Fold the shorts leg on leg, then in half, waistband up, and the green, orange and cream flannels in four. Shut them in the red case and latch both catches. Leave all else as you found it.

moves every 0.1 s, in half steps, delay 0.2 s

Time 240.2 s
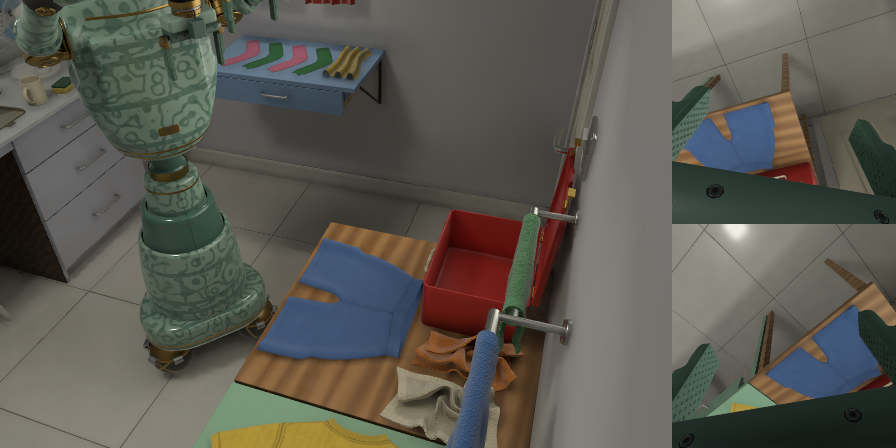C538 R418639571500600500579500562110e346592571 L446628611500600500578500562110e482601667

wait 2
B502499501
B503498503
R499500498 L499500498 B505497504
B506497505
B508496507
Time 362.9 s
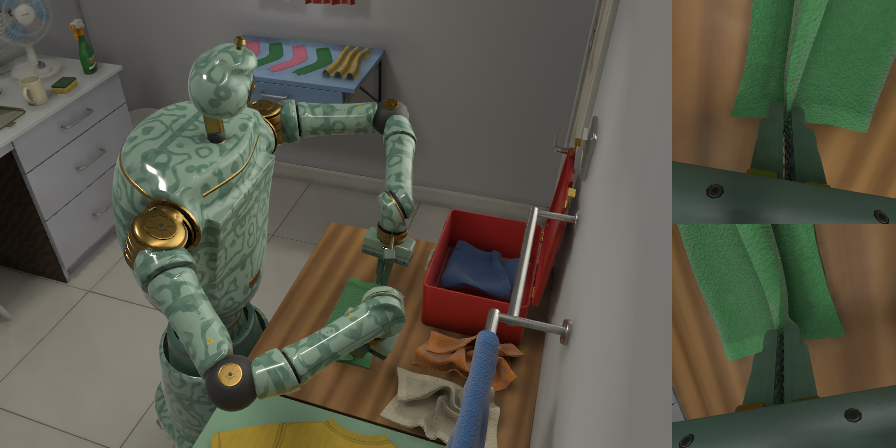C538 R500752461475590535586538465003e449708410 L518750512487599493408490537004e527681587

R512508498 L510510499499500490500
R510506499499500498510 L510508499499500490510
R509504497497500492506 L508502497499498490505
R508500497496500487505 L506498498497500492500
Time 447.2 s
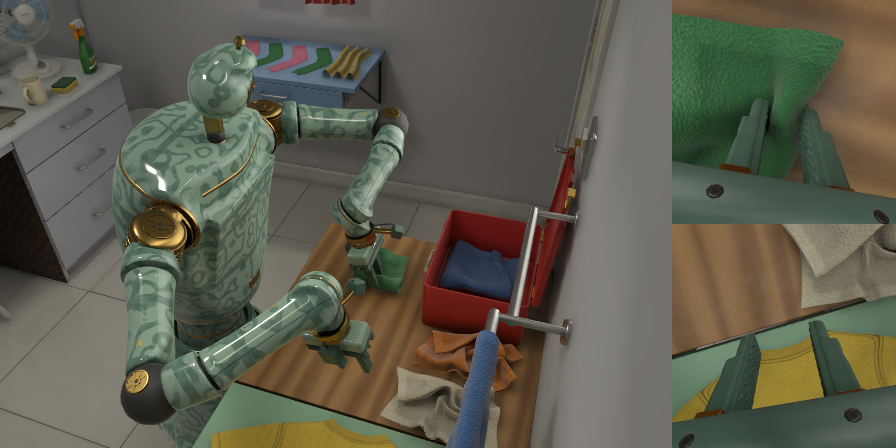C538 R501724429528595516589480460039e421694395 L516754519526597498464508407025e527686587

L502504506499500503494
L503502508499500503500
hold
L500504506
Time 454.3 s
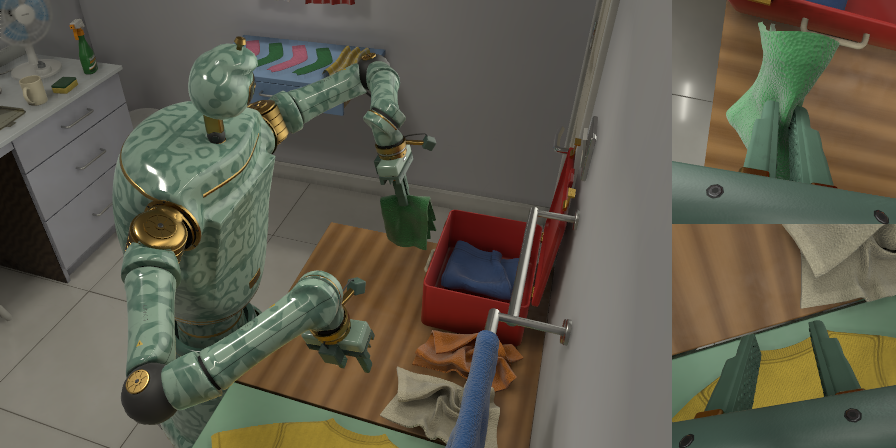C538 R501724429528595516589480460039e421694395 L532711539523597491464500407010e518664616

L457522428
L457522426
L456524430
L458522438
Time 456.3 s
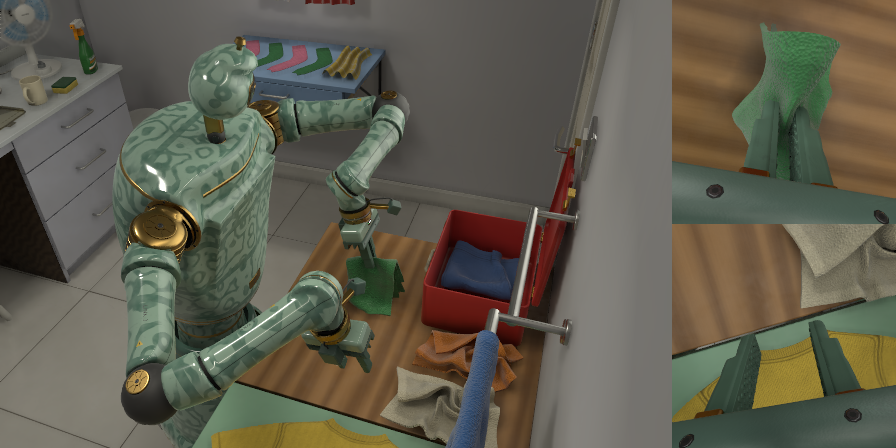C538 R501724429528595516589480460039e421694395 L512733511523597491464500407010e527674583

L508510523
L505510515
L501510504
L496510495
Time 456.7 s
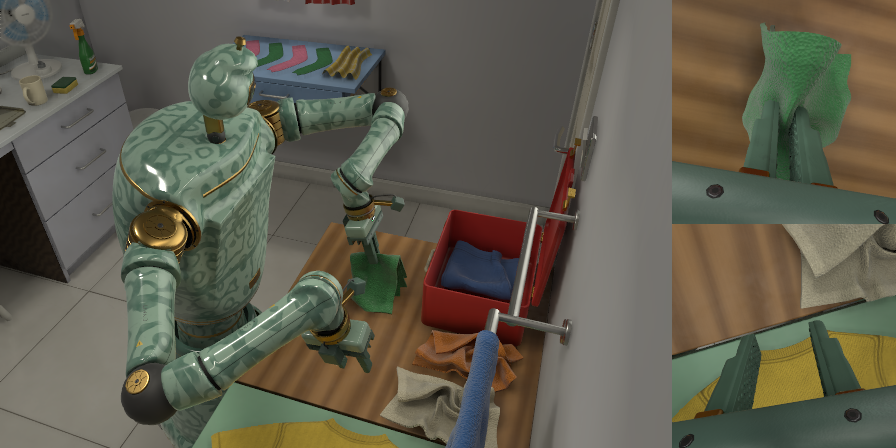C538 R501724429528595516589480460039e421694395 L514735516523597491464500407010e527675589

L494512487
L493512485
L494508487
L495504491
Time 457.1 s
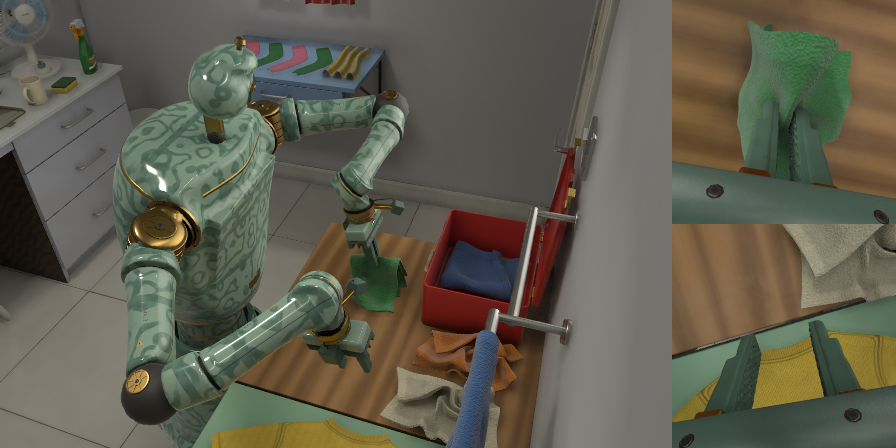C538 R501724429528595516589480460039e421694395 L514738516523597491464500407010e527676588

hold
L499500498
hold
hold
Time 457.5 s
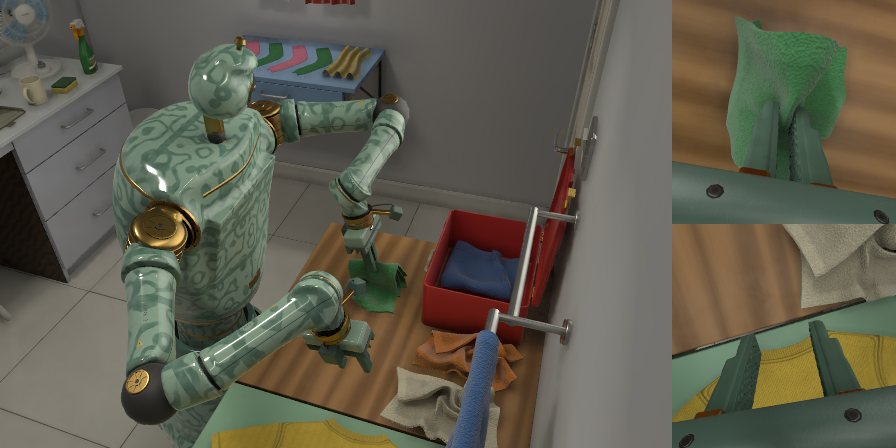C538 R501724429528595516589480460039e422694395 L513739514523597491464500407010e527677586

hold
L499502503
L499506503
L499512503
L499516503
L501518502
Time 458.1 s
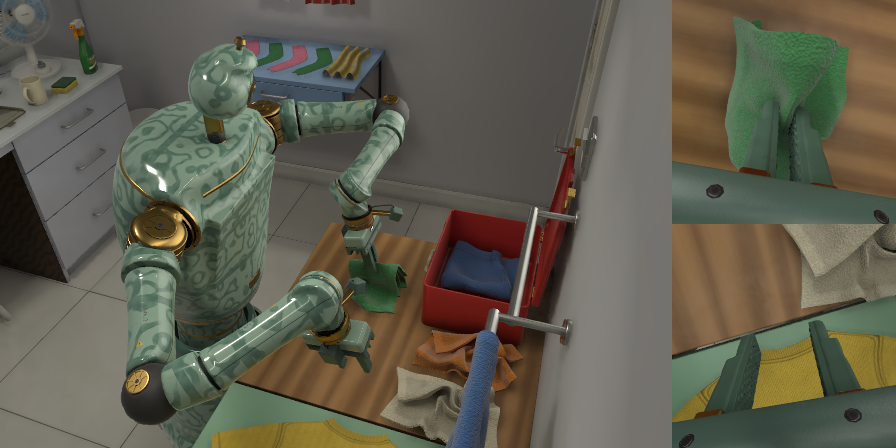C538 R501724429528595516589480460039e421694395 L513740514523597491464500407010e527678586

L501520504
L499520504
L499516503
L498512501
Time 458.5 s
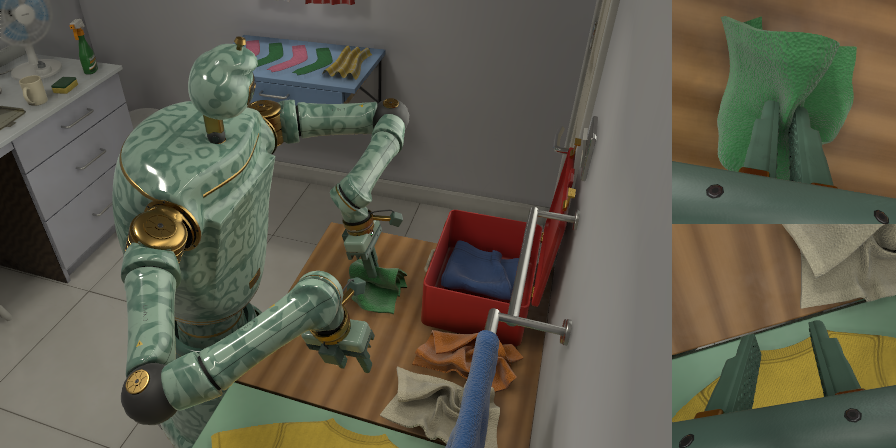C538 R501724429528595516589480460039e421694395 L514744514523597491464500407010e527681586

L501508502
L501504502
hold
hold
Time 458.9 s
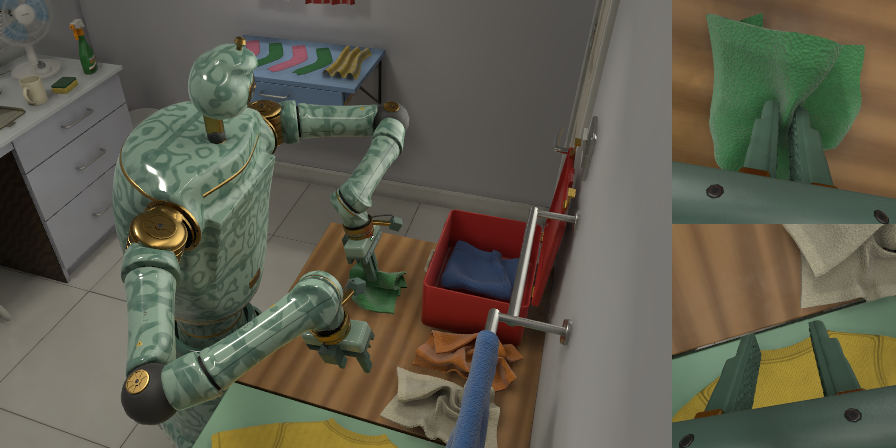C538 R501724429528595516589480460039e421694395 L514747514523597491464500407010e527683586

hold
L498502501
L499508503
L499516504
L501520504
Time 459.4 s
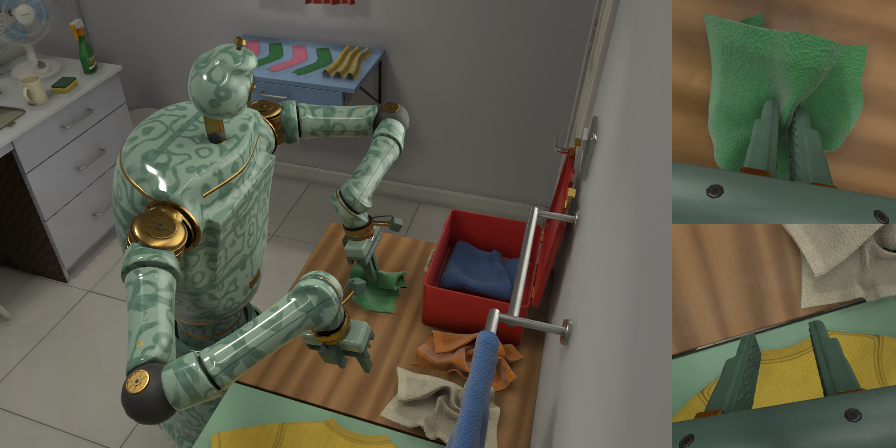C538 R501724429528595516589480460039e421694395 L514748515523597491464500407010e527683586

L501522504
L500522506
L502520506
L502518506
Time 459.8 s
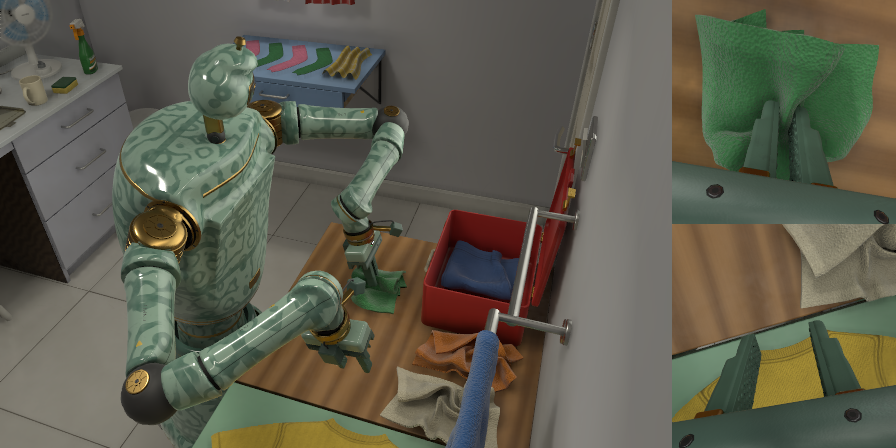C538 R501724429528595516589480460039e421694395 L514752515523597491464500407010e527685587

hold
L501516504
L501516504503500501500
hold
L502514506501500502510
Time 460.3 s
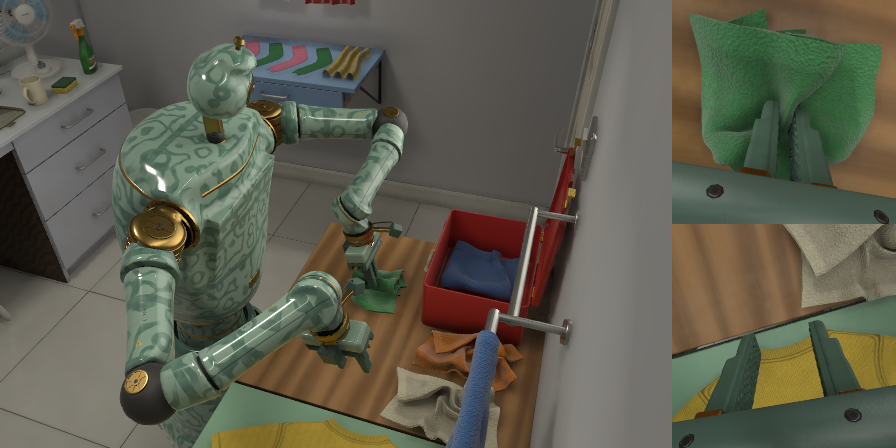C538 R501724429528595516589480460039e421694395 L514753515523597490464499407010e527686587

L502514506501500502504
L501514504
hold
L501512502502500499512
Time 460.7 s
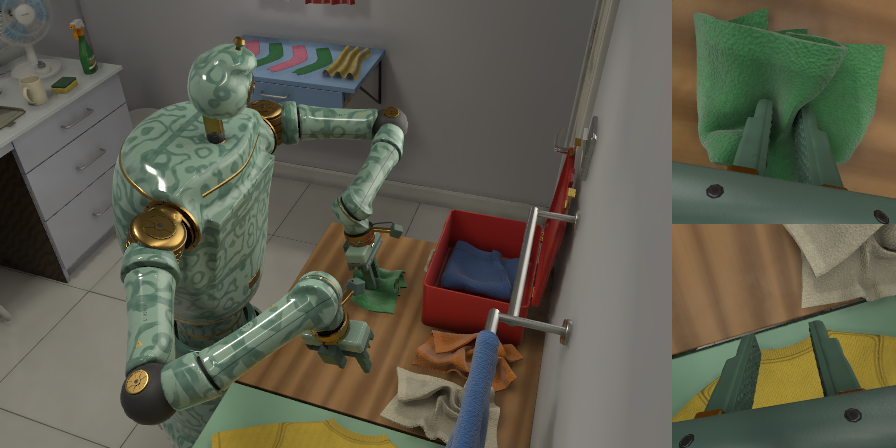C538 R501724429528595516589480460039e422694395 L514753516522597490464499407019e527687588

hold
hold
hold
L501510504500500500516
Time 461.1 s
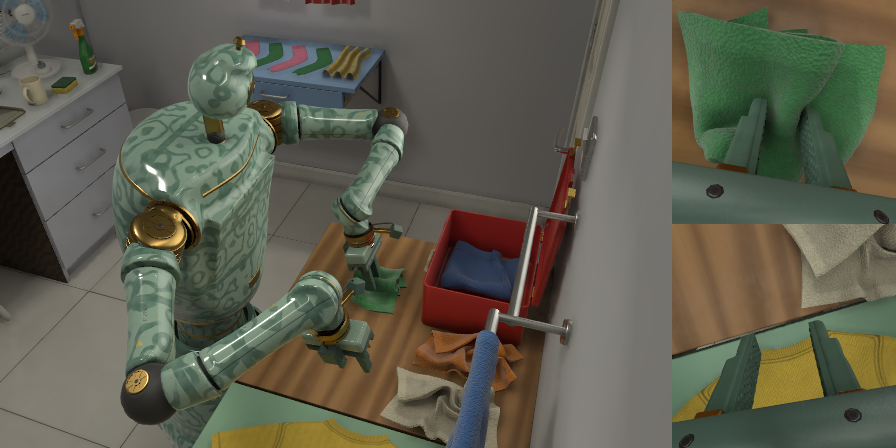C538 R501724429528595516589480460039e422694395 L514753516523597491464500407027e527686587

hold
L501508502501500502514
hold
L499508503500500500515
